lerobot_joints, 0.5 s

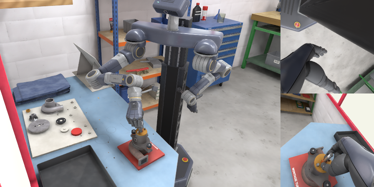R joints 26 64 -80 105 39 -74 62, 478 24 158, -2 22 -97, 96 27 4, 3, tips 16 34 124, 16 59 125, 7 45 63, -10 43 56, -22 42 50. L joints -17 -63 -17 120 0 -103 0, -147 185 9, -91 39 -14, -2 29 96, 96, tips 15 12 123, 21 -106 124, 4 -106 125, -13 -107 122, -28 -104 102. Torso joints 535. Base. Camera 1289 372 869, -79 -35 -50, -42 91 3
{"right_j1.pos": 26.4, "right_j2.pos": 64.2, "right_j3.pos": -80.2, "right_j4.pos": 105.2, "right_j5.pos": 39.5, "right_j6.pos": -74.4, "right_j7.pos": 62.1, "right_grip.pos": 4, "right_thumb_x.pos": 16.3, "right_thumb_y.pos": 33.6, "right_thumb_z.pos": 124.1, "right_index_x.pos": 15.7, "right_index_y.pos": 59.0, "right_index_z.pos": 125.4, "right_middle_x.pos": 6.6, "right_middle_y.pos": 44.9, "right_middle_z.pos": 62.9, "right_ring_x.pos": -9.9, "right_ring_y.pos": 43.0, "right_ring_z.pos": 55.5, "right_little_x.pos": -22.0, "right_little_y.pos": 42.1, "right_little_z.pos": 50.4, "left_j1.pos": -17.1, "left_j2.pos": -62.6, "left_j3.pos": -17.2, "left_j4.pos": 119.8, "left_j5.pos": -0.5, "left_j6.pos": -103.1, "left_j7.pos": 0.2, "left_grip.pos": 100, "left_thumb_x.pos": 15.1, "left_thumb_y.pos": 12.0, "left_thumb_z.pos": 123.1, "left_index_x.pos": 21.1, "left_index_y.pos": -105.7, "left_index_z.pos": 124.2, "left_middle_x.pos": 4.0, "left_middle_y.pos": -106.2, "left_middle_z.pos": 125.3, "left_ring_x.pos": -12.5, "left_ring_y.pos": -106.9, "left_ring_z.pos": 121.5, "left_little_x.pos": -28.1, "left_little_y.pos": -104.4, "left_little_z.pos": 102.2, "t1.pos": 534.7, "forward.pos": 0.0, "left.pos": 0.0, "turn_left.pos": 0.0}

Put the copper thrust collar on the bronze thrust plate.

{"right_j1.pos": 26.4, "right_j2.pos": 64.2, "right_j3.pos": -80.2, "right_j4.pos": 105.2, "right_j5.pos": 39.5, "right_j6.pos": -74.4, "right_j7.pos": 62.0, "right_grip.pos": 16, "right_thumb_x.pos": 16.1, "right_thumb_y.pos": 23.9, "right_thumb_z.pos": 124.4, "right_index_x.pos": 14.6, "right_index_y.pos": 69.5, "right_index_z.pos": 125.7, "right_middle_x.pos": 6.6, "right_middle_y.pos": 44.9, "right_middle_z.pos": 64.9, "right_ring_x.pos": -9.9, "right_ring_y.pos": 42.0, "right_ring_z.pos": 57.5, "right_little_x.pos": -21.4, "right_little_y.pos": 41.6, "right_little_z.pos": 50.7, "left_j1.pos": -17.1, "left_j2.pos": -62.6, "left_j3.pos": -17.2, "left_j4.pos": 119.8, "left_j5.pos": -0.5, "left_j6.pos": -103.1, "left_j7.pos": 0.2, "left_grip.pos": 100, "left_thumb_x.pos": 15.1, "left_thumb_y.pos": 12.0, "left_thumb_z.pos": 123.1, "left_index_x.pos": 21.1, "left_index_y.pos": -105.7, "left_index_z.pos": 124.2, "left_middle_x.pos": 4.0, "left_middle_y.pos": -106.2, "left_middle_z.pos": 125.3, "left_ring_x.pos": -12.5, "left_ring_y.pos": -106.9, "left_ring_z.pos": 121.5, "left_little_x.pos": -28.1, "left_little_y.pos": -104.4, "left_little_z.pos": 102.2, "t1.pos": 534.7, "forward.pos": 0.0, "left.pos": 0.0, "turn_left.pos": 0.0}
